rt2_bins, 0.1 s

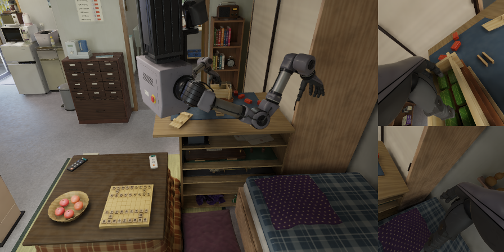R 593 -424 391, 0 0 -100, 100 0 0, 96, tips 15 -12 123, 26 105 124, 5 106 125, -16 106 122, -40 102 103. L 678 446 142, 1 0 -100, -93 37 0, 51, tips 15 -1 125, 25 -91 126, 5 -43 74, -11 -40 66, -27 -38 59. Base. Camera -506 -1074 914, 44 73 -52, 85 -52 -1

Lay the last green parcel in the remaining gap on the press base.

0 128 128 128 128 128 128 0 128 128 128 128 128 128 128 128 128 128 128 128 128 128 128 128 129 129 128 129 127 121 128 128 128 128 128 128 128 128 128 128 128 128 128 128 128 128 128 128
